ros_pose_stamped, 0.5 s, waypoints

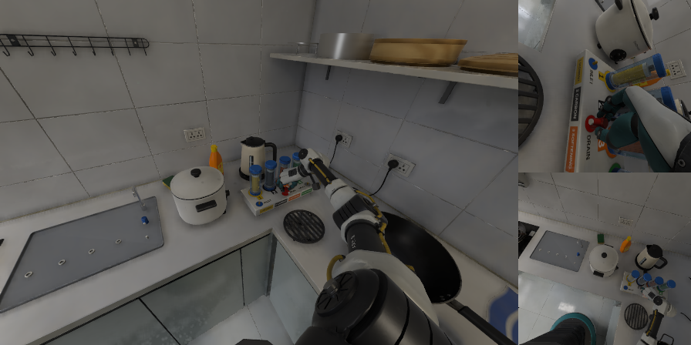R 448 -652 885, 24 -24 -94, 70 71 0, 14, tips 14 31 124, 24 60 126, 6 61 125, -10 43 56, -22 42 51. Base. Head -45 34. Camera 71 -69 1465, 57 -59 -58, -71 -71 2
pose: {position: {x: 0.4484, y: -0.6524, z: 0.8854}, orientation: {x: 0.374, y: 0.912, z: -0.065, w: 0.158}}
gripper: {position: 0.0141}
thumb: {thumb_x: 0.0144, thumb_y: 0.0314, thumb_z: 0.1241}
index: {index_x: 0.0235, index_y: 0.0598, index_z: 0.1255}
middle: {middle_x: 0.0056, middle_y: 0.0612, middle_z: 0.1246}
ring: {ring_x: -0.0099, ring_y: 0.0430, ring_z: 0.0562}
little: {little_x: -0.0218, little_y: 0.0416, little_z: 0.0514}
base: {forward: 0.0000, left: 0.0000, turn_left: 0.000}
head: {pan: -0.787, tilt: 0.591}

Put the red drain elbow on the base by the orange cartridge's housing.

pose: {position: {x: 0.4484, y: -0.6528, z: 0.8829}, orientation: {x: 0.370, y: 0.913, z: -0.063, w: 0.158}}
gripper: {position: 0.0000}
thumb: {thumb_x: 0.0160, thumb_y: 0.0475, thumb_z: 0.1191}
index: {index_x: 0.0217, index_y: 0.0494, index_z: 0.1219}
middle: {middle_x: 0.0055, middle_y: 0.0536, middle_z: 0.1212}
ring: {ring_x: -0.0100, ring_y: 0.0433, ring_z: 0.0561}
little: {little_x: -0.0211, little_y: 0.0408, little_z: 0.0520}
base: {forward: -0.0001, left: -0.0001, turn_left: -0.001}
head: {pan: -0.786, tilt: 0.592}
